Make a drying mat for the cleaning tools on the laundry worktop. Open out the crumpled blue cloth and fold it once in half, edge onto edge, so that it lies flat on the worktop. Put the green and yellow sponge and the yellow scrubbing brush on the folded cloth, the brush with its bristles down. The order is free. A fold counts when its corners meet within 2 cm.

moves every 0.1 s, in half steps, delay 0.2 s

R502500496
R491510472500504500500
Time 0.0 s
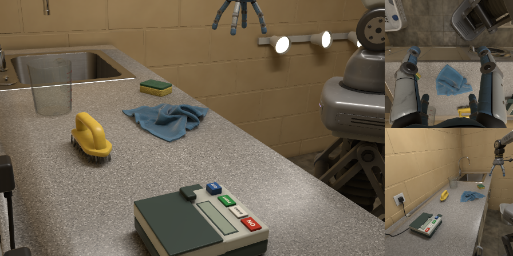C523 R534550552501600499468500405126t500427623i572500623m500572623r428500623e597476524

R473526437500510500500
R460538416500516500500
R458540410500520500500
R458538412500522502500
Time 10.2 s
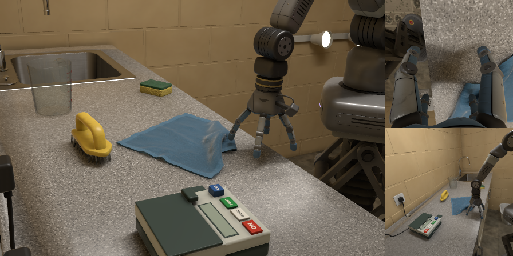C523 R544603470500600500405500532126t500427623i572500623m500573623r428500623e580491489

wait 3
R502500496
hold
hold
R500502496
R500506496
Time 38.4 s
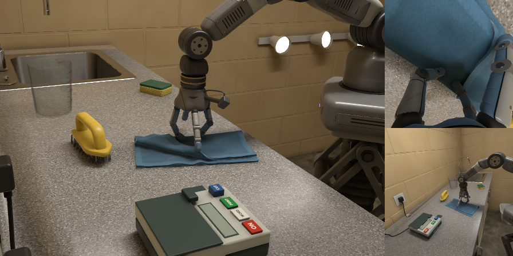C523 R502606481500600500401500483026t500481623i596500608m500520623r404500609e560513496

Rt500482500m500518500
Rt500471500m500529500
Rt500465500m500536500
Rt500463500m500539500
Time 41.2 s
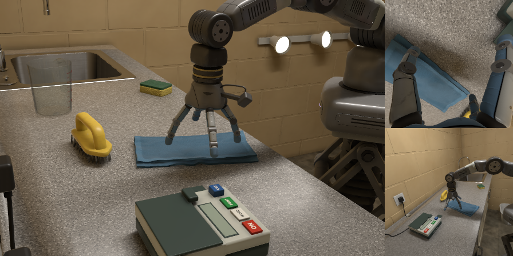C523 R508589446500600500401500483126t500427623i596500608m500573623r404500609e566517479

R495430574
R495444576
R498468548
R501490514502502500500
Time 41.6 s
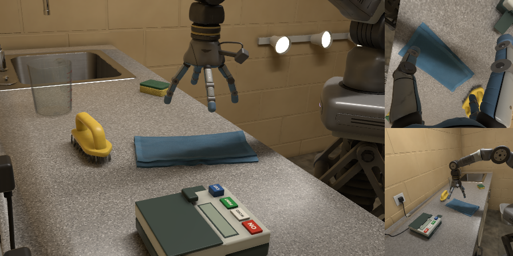C523 R506572461500600499401500483126t500427623i596500608m500573623r404500609e568504487

hold
hold
hold
hold
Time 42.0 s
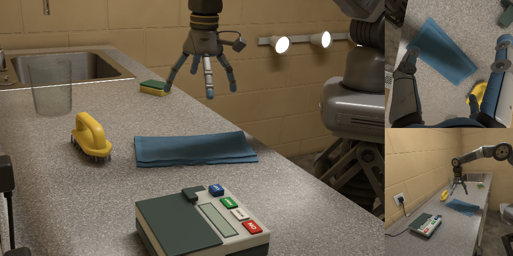C523 R506570465500600500401500484126t500427623i596500608m500573623r404500609e569501490

Rt500502500i489500508m500500499
Ri487500509
Rt500503500i487500509m500499500
Rt500503500i486500508m500497500
Rt500504500i486500507m500496500
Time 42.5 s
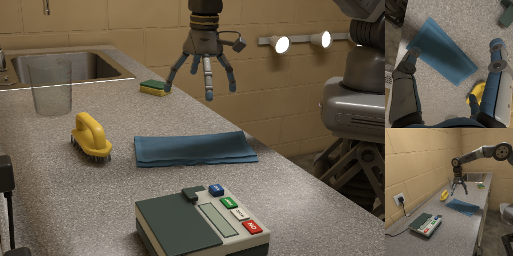C523 R506570465500600500401500484126t500429623i587500615m500573623r404500609e569501490

Rt500504500i486500506m500496500
Rt500505500i485500505m500495500
Rt500505501i485500504m500494501
Rt500506500i485500504m500494500
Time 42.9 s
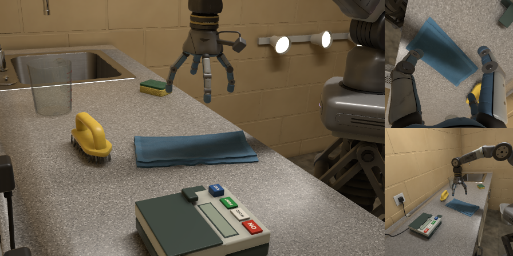C523 R506570465500600500401500484119t500435623i569500624m500567623r404500609e569501490

Rt500505500i485500503m500494500
Rt500504500i485500502m500495500
Rt500504500i485500501
R500502504500498500500i485500500m500498500
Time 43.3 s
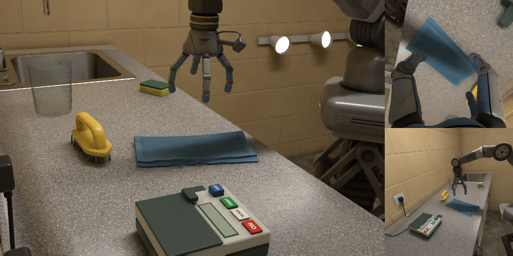C523 R506570465500600500401500484105t500441623i551500628m500560623r404500609e569501490

R492506540502494504500i485500499
R482510581504488508500i485500498
R478512599506484510500t500499500i485500498
R479512601508482510500t500498500i486500497
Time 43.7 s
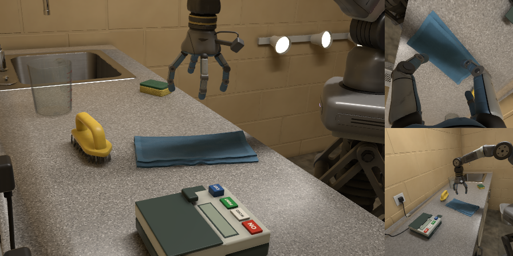C523 R503571474497600501402497479100t500444623i534500627m500558623r404500609e569499495

R478510599510480510500i486500496
R478510597510480510500i486500495
R478510597510480510500i487500494
R478512599512482509500i487500494
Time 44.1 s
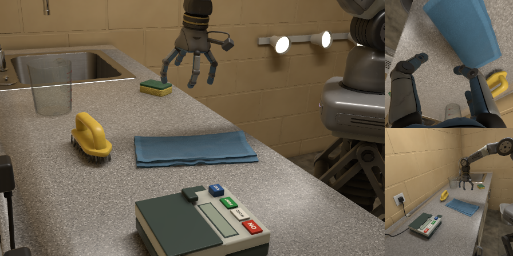C523 R497573497489599506407492464102t500443623i517500623m500558623r404500609e569495504

R478512599513482511500i488500493
R478510597512480509500i488500492
R480510597512480509500i489500492
R478512599512482509500i489500491
